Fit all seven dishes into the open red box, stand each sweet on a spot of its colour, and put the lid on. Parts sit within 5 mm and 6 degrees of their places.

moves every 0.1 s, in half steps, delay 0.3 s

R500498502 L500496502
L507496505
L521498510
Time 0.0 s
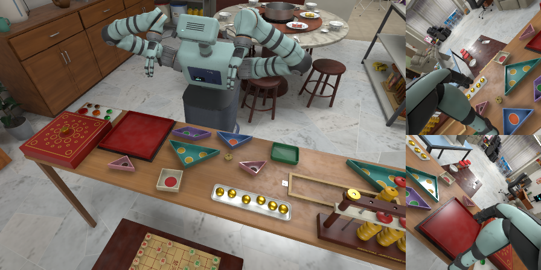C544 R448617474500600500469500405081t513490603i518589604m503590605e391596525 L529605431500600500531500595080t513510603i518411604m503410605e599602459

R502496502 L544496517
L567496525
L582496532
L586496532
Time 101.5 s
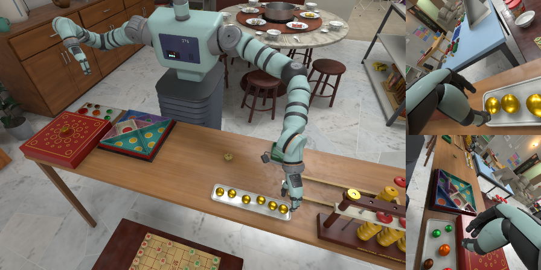C544 R365625486500600501554501416012t513527604i518552605m503552605e360621564 L570665340500600500480500598027t513488605i513434605m505463562e584600432

L498504502
L498512502
L498522500
L498530500
L498532502e487514492
L500528502t500497500i500503500
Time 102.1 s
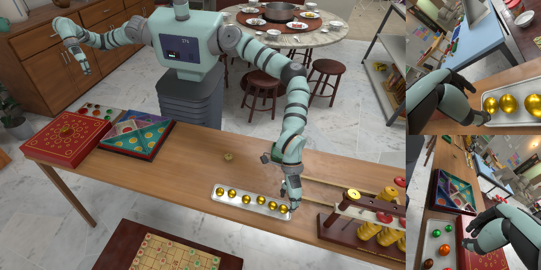C544 R365625486500600501554501416012t513527604i518552605m503552605e360621564 L570667340500600500480500598027t513488605i513434605m505463562e584601431

L500520502t500495500i500505500
L502512502t500495500
Lt500495500i500505500
Lt500495500i500505500
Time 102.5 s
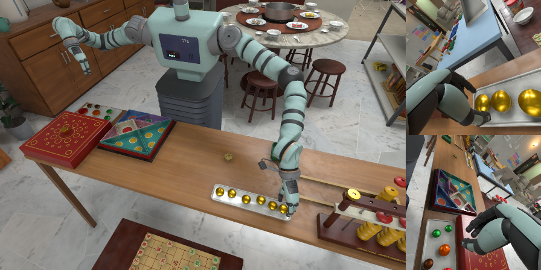C544 R365625486500600501554501416012t513527604i518552605m503552605e360621564 L569674339500600500480500598026t513488605i513434605m505463562e582604430

Lt500495500i500505500
Lt500499500i500501500
Lt500495499i500505499m500500499
Lt500494498i501506498m500500497
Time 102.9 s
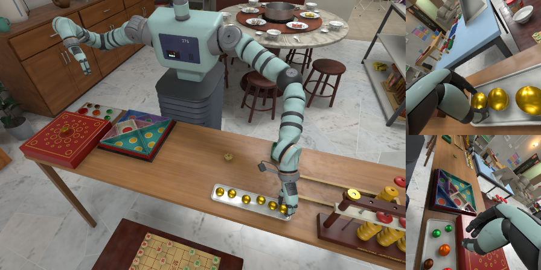C544 R365625486500600501554501416012t513527604i518552605m503552605e360621564 L569676339500600500480500598018t513482605i513440605m505463562e581605430

Lt500492498i501508498
L500488502m500500497
L500478502t500493499m500500497
L500460502
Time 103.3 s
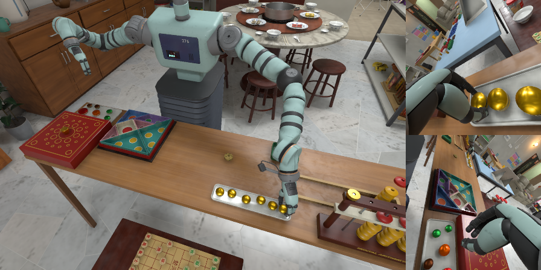C544 R365625486500600501554501416012t513527604i518552605m503552605e360621564 L569676339500600500480500598016t513481604i513441605m505463561e581605430

L497446504500502500500m500500497
L486438512500510500500
L472440520500520500500
L452454533500534500500
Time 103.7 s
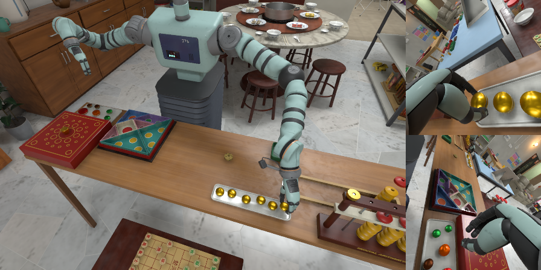C544 R365625486500600501554501416012t513527604i518552605m503552605e360621564 L569670339500600500480500598015t513481604i513441605m505463557e582603430

L434472544500548500500
L420486552502558500500
L412494556502564500500
L407498560502568502500
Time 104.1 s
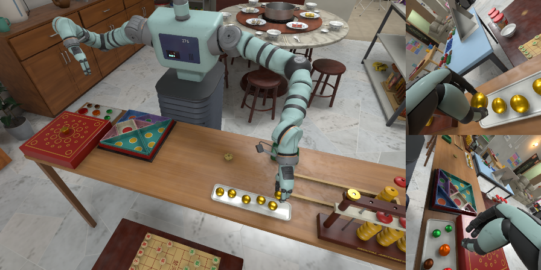C544 R365625486500600501554501416012t513527604i518552605m503552605e360621564 L561659345501600500500500600015t513481604i513441605m505463555e587596434

L407498560502568502500
L407500560500568502500
L405498559500568502500e488514488
L407498562502568500500e481516481
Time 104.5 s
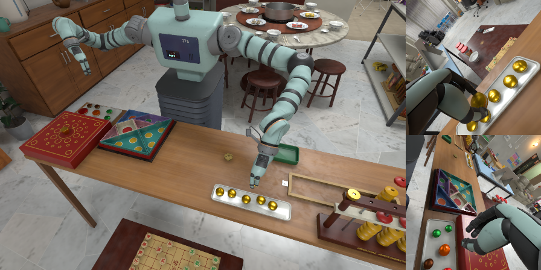C544 R365625486500600501554501416012t513527604i518552605m503552605e360621564 L542658356501600500546500589015t513481604i513441605m505463555e590594437

L407498562502568500500
L405498559502568502500
L405498559502568502500
L407498560502568500500
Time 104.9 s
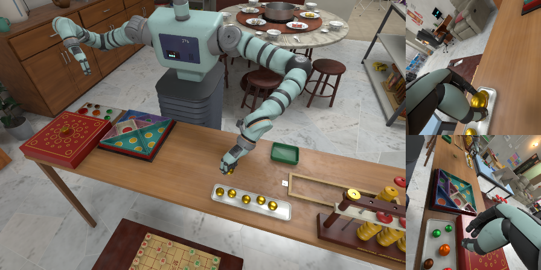C544 R365625486500600501554501416012t513527604i518552605m503552605e360621564 L521659369501600500584499555015t513481604i513441605m505463555e588596435

L407498560500568500500
L407498560500568500500
L409498560502566500500
L409498560502566500500
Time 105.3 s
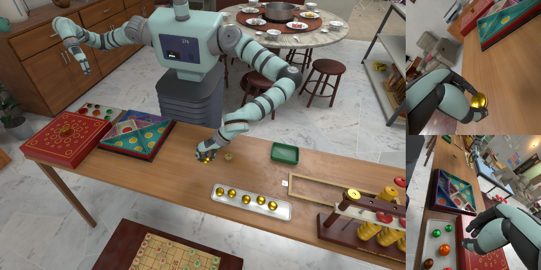C544 R365625486500600501554501416012t513527604i518552605m503552605e360621564 L501659382501600500600499506015t513481604i513441605m505463555e580603428

L409496558502566502500
L409496558502566502500e398510467
L409496560500566500500
L409498560500566500500t501493499i500506499
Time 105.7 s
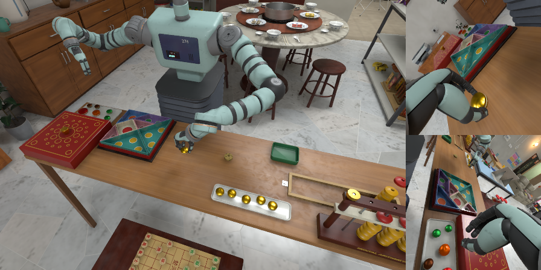C544 R365625486500600501554501416012t513527604i518552605m503552605e360621564 L480659394501600500590499456015t513481604i513441605m505463555e564609420

L411498558500564500500
L418504553500560500500
L427510547500552502500
L447518536500540502500
